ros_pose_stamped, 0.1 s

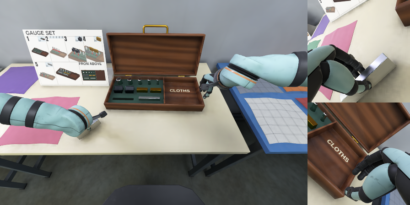R 487 -204 160, 0 0 -100, 100 0 0, 24, tips 12 21 104, 18 58 105, 3 58 105. L 401 294 33, 0 0 -100, -66 -75 0, 12, tips 13 -27 105, 18 -52 105, 3 -51 106. Base. Head 0 43. Camera 144 0 517, 63 0 -77, 0 -100 0
right_pose: {position: {x: 0.4867, y: -0.2037, z: 0.1602}, orientation: {x: 0.706, y: 0.708, z: 0.002, w: 0.000}}
right_gripper: {position: 0.0241}
right_thumb: {thumb_x: 0.0122, thumb_y: 0.0209, thumb_z: 0.1044}
right_index: {index_x: 0.0181, index_y: 0.0575, index_z: 0.1053}
right_middle: {middle_x: 0.0032, middle_y: 0.0576, middle_z: 0.1051}
left_pose: {position: {x: 0.4015, y: 0.2935, z: 0.0330}, orientation: {x: -0.936, y: 0.353, z: -0.001, w: 0.001}}
left_gripper: {position: 0.0115}
left_thumb: {thumb_x: 0.0129, thumb_y: -0.0273, thumb_z: 0.1052}
left_index: {index_x: 0.0180, index_y: -0.0517, index_z: 0.1053}
left_middle: {middle_x: 0.0034, middle_y: -0.0511, middle_z: 0.1059}
base: {forward: 0.0000, left: 0.0000, turn_left: 0.000}
head: {pan: -0.001, tilt: 0.751}

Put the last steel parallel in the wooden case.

right_middle: {middle_x: 0.0032, middle_y: 0.0574, middle_z: 0.1050}
left_pose: {position: {x: 0.4015, y: 0.2936, z: 0.0328}, orientation: {x: -0.936, y: 0.353, z: -0.001, w: 0.001}}
left_gripper: {position: 0.0000}
left_thumb: {thumb_x: 0.0129, thumb_y: -0.0316, thumb_z: 0.1036}
left_index: {index_x: 0.0180, index_y: -0.0481, index_z: 0.1052}
left_middle: {middle_x: 0.0035, middle_y: -0.0501, middle_z: 0.1050}
base: {forward: 0.0000, left: 0.0001, turn_left: 0.000}
